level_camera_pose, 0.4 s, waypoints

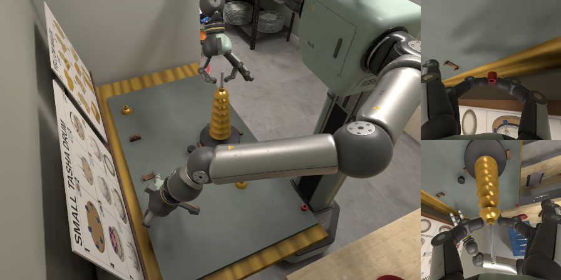R 33 546 746, 12 83 -54, 99 -4 16, 22, tips 0 -21 129, 23 91 138, 0 19 131, -23 92 137. L -167 715 396, -48 85 23, -31 8 -95, 11, tips 0 17 129, 23 -93 137, 0 -12 131, -23 -94 137. Base. Camera 1680, 0 74 67, 100 0 0
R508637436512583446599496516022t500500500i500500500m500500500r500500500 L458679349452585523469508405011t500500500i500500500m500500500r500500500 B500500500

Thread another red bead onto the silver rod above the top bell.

R499638451508583446600496509024t500499500i500511492m500502500r500510492 L473663363455585528457507410000t500492496i500508505m500512494r500505503
